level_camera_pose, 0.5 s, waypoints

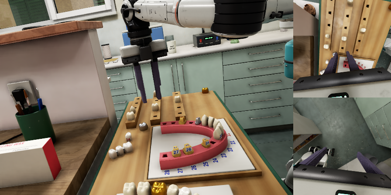R 608 61 1293, 0 100 0, 73 0 69, 128. L -20 212 650, 1 100 0, 97 -1 22, 36. Base. Camera 322, -5 31 95, 99 16 0
R652515573500600500573500569128 L495553413501600500597499522036 B500500500

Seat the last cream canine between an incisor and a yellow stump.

L476557430500600500600500495036
